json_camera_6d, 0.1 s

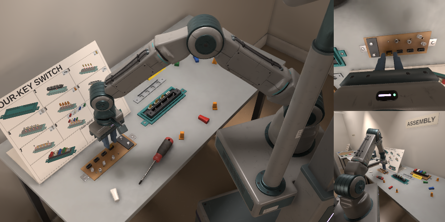R -194 106 1291, 0 67 74, -66 56 -50, 22. Base. Camera 1076, 1 -67 -75
{"arm": {"position": [-0.194, 0.106, 1.291], "rotation": [0.751, 0.492, -0.440, -0.660, 0.559, -0.502], "gripper": 0.022}, "base": [0.000, 0.000, 0.000]}

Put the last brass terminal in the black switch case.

{"arm": {"position": [-0.194, 0.112, 1.298], "rotation": [0.752, 0.492, -0.439, -0.659, 0.559, -0.503], "gripper": 0.022}, "base": [0.000, 0.000, 0.000]}
